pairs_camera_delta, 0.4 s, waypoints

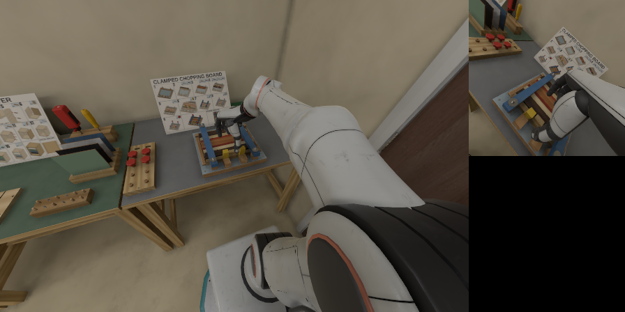R -28 -66 678, -6 67 74, -63 -60 49, 67, tips 22 5 177, 22 125 178, 9 62 106, -14 57 94, -30 55 84. Base. Head -19 47. Camera 595, 0 -68 -73

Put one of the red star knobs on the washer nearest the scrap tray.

position x=-102 y=+13 z=+5 rotation rx=+0.3 ry=-0.9 rz=+0.1 grip=-22 thumb thumb_x=+0 thumb_y=+15 thumb_z=+0 index index_x=+0 index_y=-19 index_z=+0 middle middle_x=+0 middle_y=+0 middle_z=+0 ring ring_x=+0 ring_y=+1 ring_z=-1 little little_x=+0 little_y=+0 little_z=+0 | base forward=+0 left=+0 turn_left=+0.0
